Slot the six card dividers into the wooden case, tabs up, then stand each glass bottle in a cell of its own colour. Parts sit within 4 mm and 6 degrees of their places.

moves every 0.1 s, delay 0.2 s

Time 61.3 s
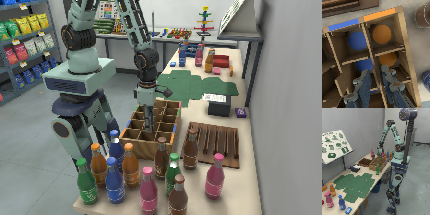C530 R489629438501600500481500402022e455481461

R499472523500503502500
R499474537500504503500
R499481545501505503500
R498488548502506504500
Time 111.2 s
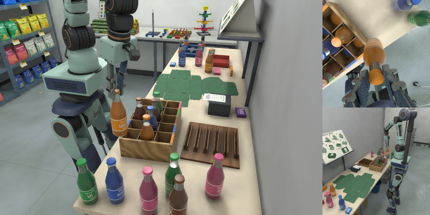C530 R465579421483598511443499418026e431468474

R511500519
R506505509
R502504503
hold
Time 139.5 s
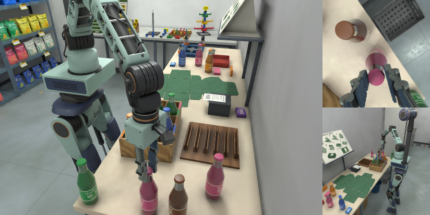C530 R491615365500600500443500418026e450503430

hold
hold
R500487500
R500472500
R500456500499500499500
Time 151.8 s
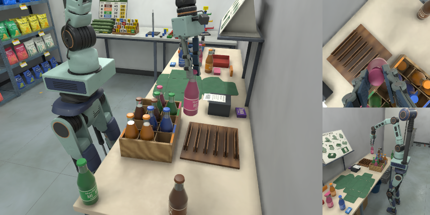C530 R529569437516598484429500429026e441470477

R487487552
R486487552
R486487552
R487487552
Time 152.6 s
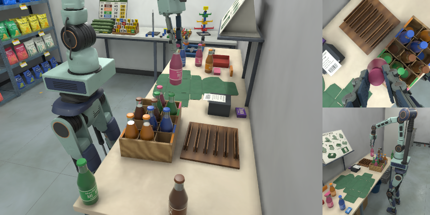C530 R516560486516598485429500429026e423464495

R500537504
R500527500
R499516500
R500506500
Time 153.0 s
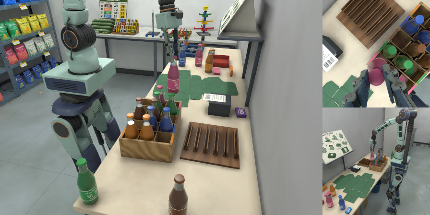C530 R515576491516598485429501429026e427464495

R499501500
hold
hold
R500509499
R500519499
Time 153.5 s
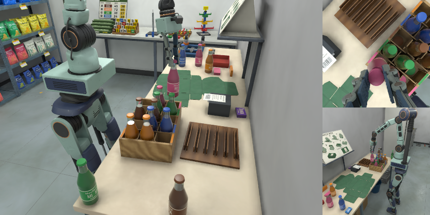C530 R515579491516598485429501429026e429465494

R500524499
R500523500
R500524500e518505491
R500526500
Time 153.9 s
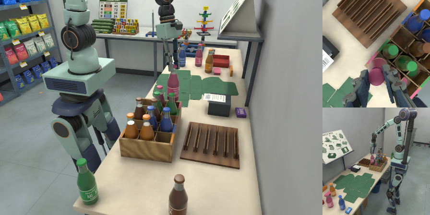C530 R515586491516598485429501429026e434466492

R500532500
R500536501
R500533501
R499526500
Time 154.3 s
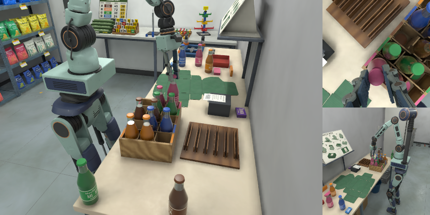C530 R515598491516598485429501429026e443468489

R499518500
R499511500
R500505500
hold
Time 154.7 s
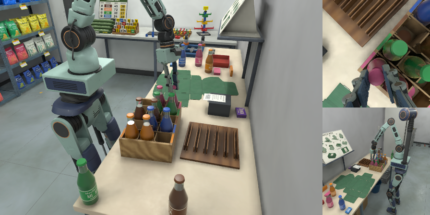C530 R515611491516598485429501429026e453473488

hold
R500502500500500500519
R500501500
hold
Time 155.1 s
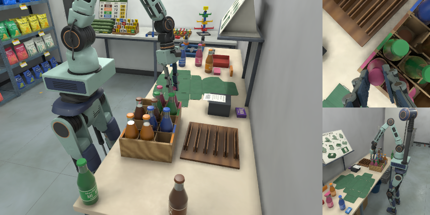C530 R515612491516598485429501429026e454473488

R499498499
R499497500
R500495500
R500486500
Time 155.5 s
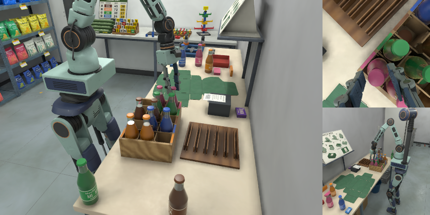C530 R515612491516598485429501429045e454473488

R499476497
R490474485501500501500
R481479470502500502500
R476489460503500503500
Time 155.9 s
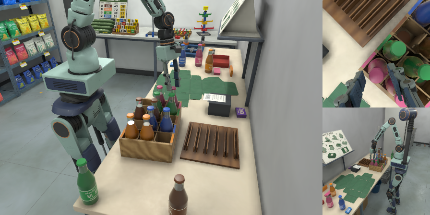C530 R515606491516598485429501429045e448471488

R473497456504500505500
R472501455504500505500
R472501454504500505500
R471501454504500505500
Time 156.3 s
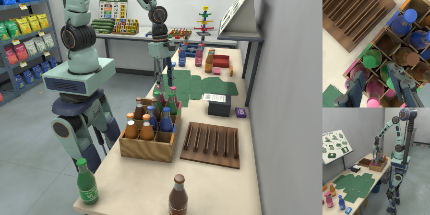C530 R505600475512599490429501429045e437467485

R471501454504500506500
R472501454504500506500e495503479
R472500454504499505500
R471501454504499505500
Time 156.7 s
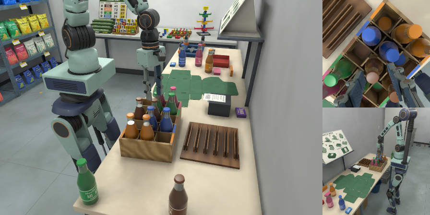C530 R492601454504600497429501430045e433467479

R471501454504500505500
R472501455504500505500
R472500454504500505500
R471500454504500506500
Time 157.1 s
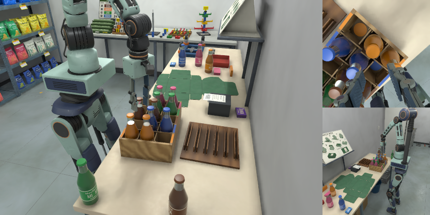C530 R480601434497600504429501429045e431469469

R471501454504500506500
R472501454504500505500
R472501454504500505500e496517469
R472501454504500505500e496519468
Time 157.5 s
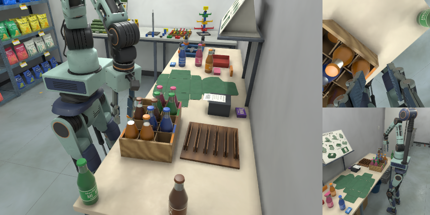C530 R467601414489599511429501429045e431474456

R472501454504500505500e498520469
R472501455504500505500e499522470
R472501456504500505500e498524471
R476501461503500504500e498523475
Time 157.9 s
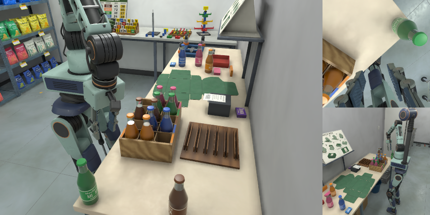C530 R454601393483597519429501429045e430483442

R480501468502500503500e498520480
R488504480
R494507490
R498505496
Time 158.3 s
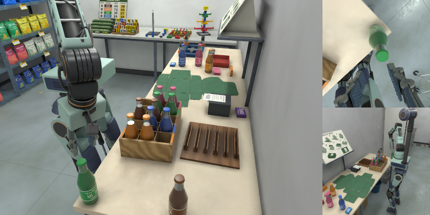C530 R444602378478594524429501430045e429493430

hold
hold
hold
R501509501500500501500
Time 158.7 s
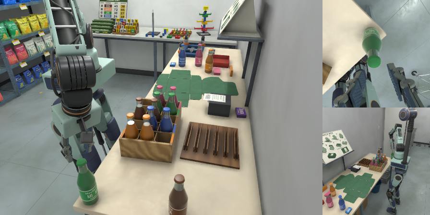C530 R441604374477594524429501430045e429496428

R501518501
R501522500
R500521500
R500516500
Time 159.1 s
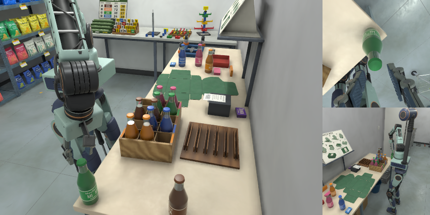C530 R442607374476594524429500430045e430497427

R500510500499500500468
R500505500
R500502500
hold
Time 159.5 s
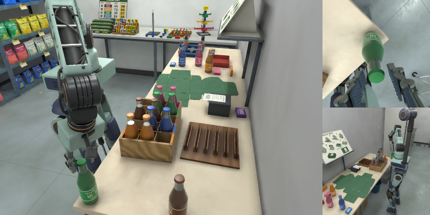C530 R442615374476594524429500430043e431500425

hold
R500487500
R500472500
R500457500
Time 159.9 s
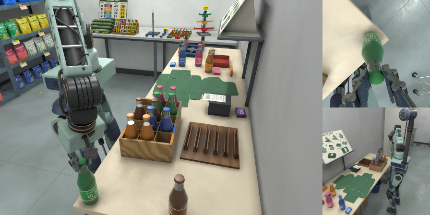C530 R442615374476594524429499430026e431500425

R500447500
R501443500
R501444501
R501445503e494485515
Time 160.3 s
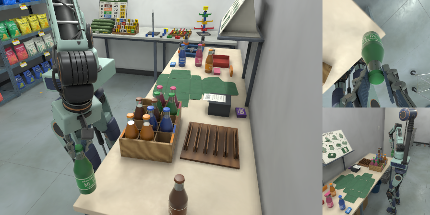C530 R442598374476594523429499429026e429493430

R503448508
R507460523
R514473538
R518484548
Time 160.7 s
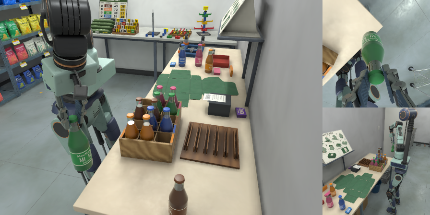C530 R442574375476594523429499429026e427486438

R518491550501500500500
R518494551
R519494552
R519493552
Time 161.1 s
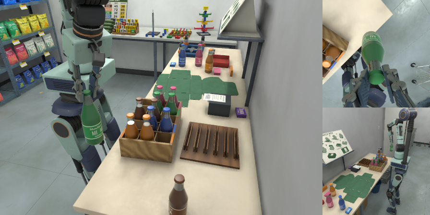C530 R448567392476594523429499429026e427475453

R518493551
R519493551
R519494551
R519494551
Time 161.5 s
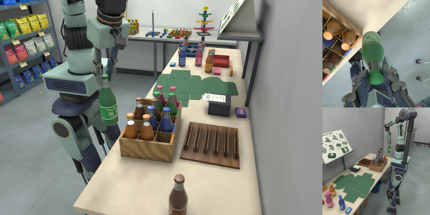C530 R458564417476594523429499429026e426469469

R519493552
R518493551
R518494551
R519494551
